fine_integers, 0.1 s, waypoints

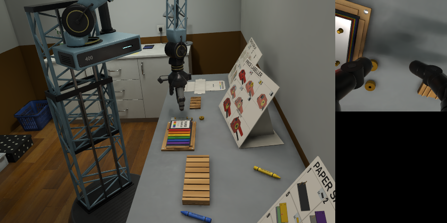R 330 312 88, 0 0 -100, -79 62 0, 54, tips 0 -40 176, 30 121 160, 0 37 178, -30 124 157. Camera 1268 -627 704, -67 60 -44, 70 71 -9
32960,31161,8843,-13729,28227,-16,5368,0,-3980,17602,3034,12138,15996,0,3718,17838,-3034,12447,15699

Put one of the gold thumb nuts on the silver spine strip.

36187,31610,8636,-23056,21322,8,5344,0,-3971,17611,3034,12571,15567,0,3734,17876,-3034,12420,15791
